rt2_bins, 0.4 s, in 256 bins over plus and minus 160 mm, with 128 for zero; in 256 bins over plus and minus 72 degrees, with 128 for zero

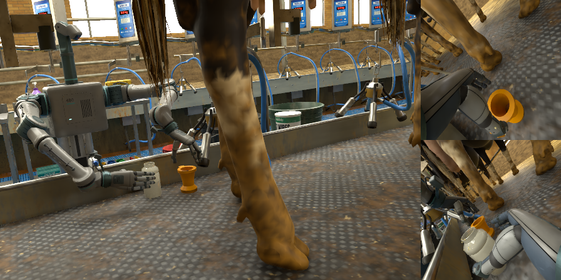R 603 97 243, -46 85 -25, 88 47 1, 93, tips 15 -8 122, 21 102 120, 4 103 123, -13 104 119, -28 100 99. L 647 281 269, -1 0 -100, -79 -61 1, 90, tips 15 5 122, 21 -99 120, 4 -100 123, -13 -100 119, -28 -98 100. Camera 1968 -396 664, -84 51 -21, 53 84 -9

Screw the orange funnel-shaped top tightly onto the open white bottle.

0 118 153 113 128 128 128 17 128 131 128 128 127 128 128 126 128 128 124 128 128 126 130 127 125 105 128 128 130 72 128 120 128 128 134 129 128 134 128 128 130 128 129 131 129
